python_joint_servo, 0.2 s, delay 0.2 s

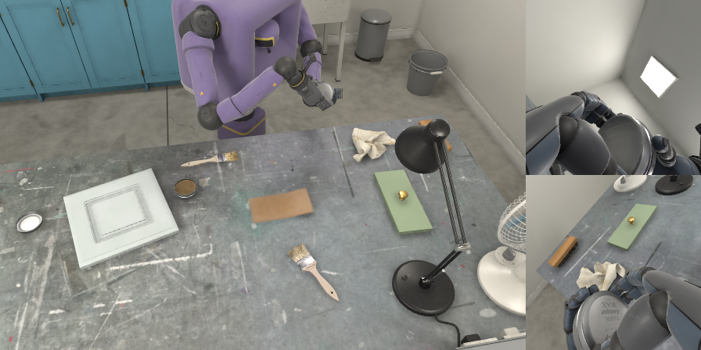R joints 45 37 -33 118 62 -85 104, 471 -123 1126, -8 84 -54, 76 -30 -57, 74, tips 17 -4 106, 26 85 106, 7 85 106. L joints 33 4 -67 76 57 45 64, 469 -103 1109, 12 -84 53, -93 -29 -24, 83, tips 17 11 104, 26 -91 107, 7 -91 107. Torso joints 439. Camera 1020 -1233 2010, -40 56 -73, 81 58 -1
right.servo_j([0.786, 0.651, -0.576, 2.063, 1.080, -1.482, 1.822])
right.gripper.move(0.074)
right.move_thumb(0.017, -0.004, 0.106)
right.move_index(0.026, 0.085, 0.106)
right.move_middle(0.007, 0.085, 0.106)
left.servo_j([0.580, 0.075, -1.164, 1.323, 0.998, 0.780, 1.125])
left.gripper.move(0.083)
left.move_thumb(0.017, 0.011, 0.104)
left.move_index(0.026, -0.091, 0.107)
left.move_middle(0.007, -0.091, 0.107)
torso.move(0.439)

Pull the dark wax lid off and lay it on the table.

right.gripper.move(0.059)
right.move_thumb(0.020, 0.053, 0.097)
right.move_index(0.026, 0.041, 0.096)
right.move_middle(0.007, 0.058, 0.104)
left.gripper.move(0.058)
left.move_thumb(0.017, 0.000, 0.105)
left.move_index(0.026, -0.079, 0.106)
left.move_middle(0.007, -0.079, 0.106)
